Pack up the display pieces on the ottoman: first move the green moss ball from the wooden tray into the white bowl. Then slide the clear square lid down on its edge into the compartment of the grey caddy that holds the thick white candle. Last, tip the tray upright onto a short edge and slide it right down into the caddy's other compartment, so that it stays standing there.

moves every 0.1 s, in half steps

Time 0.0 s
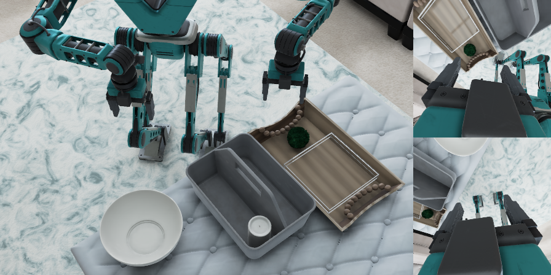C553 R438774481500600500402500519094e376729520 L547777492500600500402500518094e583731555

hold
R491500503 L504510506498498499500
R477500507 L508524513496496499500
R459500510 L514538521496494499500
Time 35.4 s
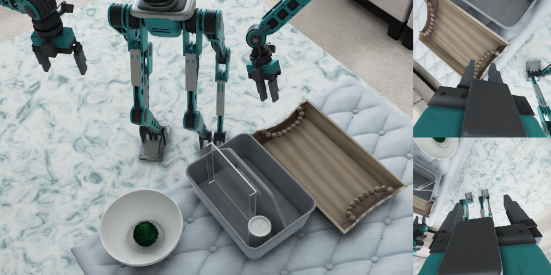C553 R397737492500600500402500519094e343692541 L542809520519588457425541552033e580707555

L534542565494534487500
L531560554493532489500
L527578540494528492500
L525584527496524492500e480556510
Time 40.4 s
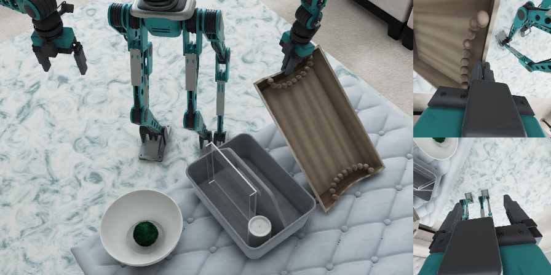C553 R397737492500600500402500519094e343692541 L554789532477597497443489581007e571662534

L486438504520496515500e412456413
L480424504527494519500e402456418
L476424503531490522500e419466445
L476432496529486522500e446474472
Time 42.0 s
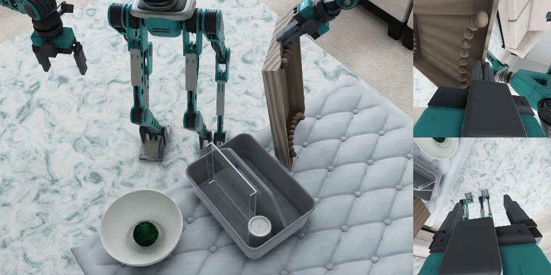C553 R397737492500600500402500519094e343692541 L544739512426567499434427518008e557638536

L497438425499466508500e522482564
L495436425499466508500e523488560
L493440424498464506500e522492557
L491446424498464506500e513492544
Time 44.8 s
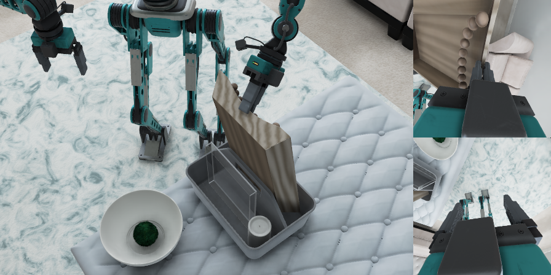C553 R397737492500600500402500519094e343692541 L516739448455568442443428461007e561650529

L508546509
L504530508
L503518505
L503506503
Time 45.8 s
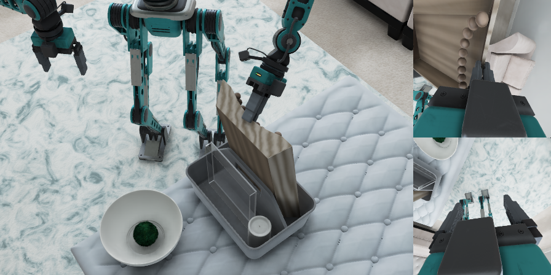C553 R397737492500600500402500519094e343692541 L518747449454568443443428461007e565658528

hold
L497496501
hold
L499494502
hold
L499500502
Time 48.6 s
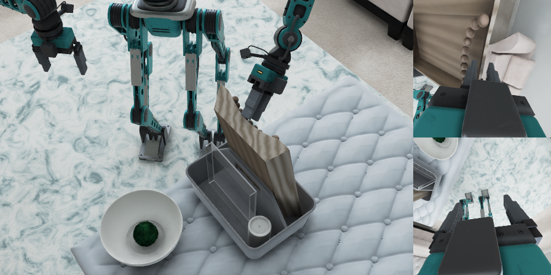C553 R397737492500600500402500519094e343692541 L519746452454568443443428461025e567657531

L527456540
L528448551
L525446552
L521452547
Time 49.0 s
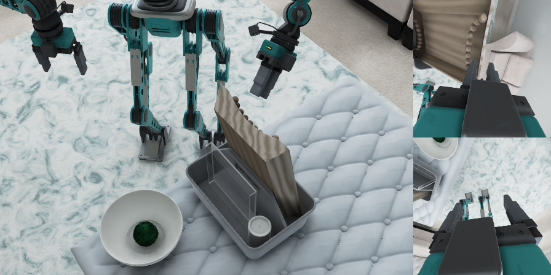C553 R397737492500600500402500519094e343692541 L525735462454568442443428461025e567645542

L514466536
L510476526
L508486515
L503494505
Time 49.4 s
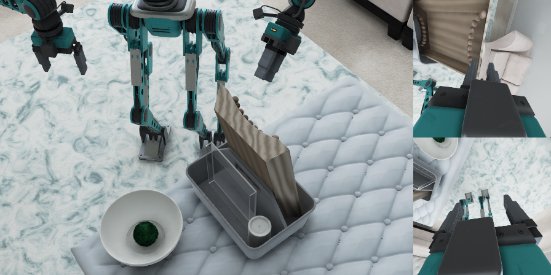C553 R397737492500600500402500519094e343692541 L528729468454568442443428461025e565639549

hold
hold
hold
hold
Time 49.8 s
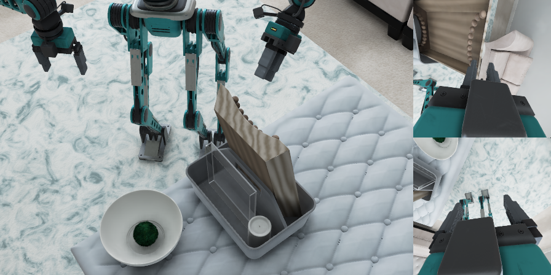C553 R397737492500600500402500519094e343692541 L528729468454568443443428461025e564638549

hold
hold
hold
hold
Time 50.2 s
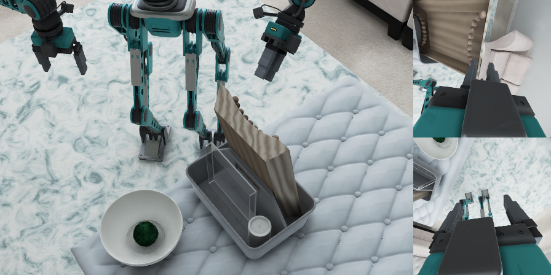C553 R397737492500600500402500519094e343692541 L528729468454568443443428461025e564638549

done
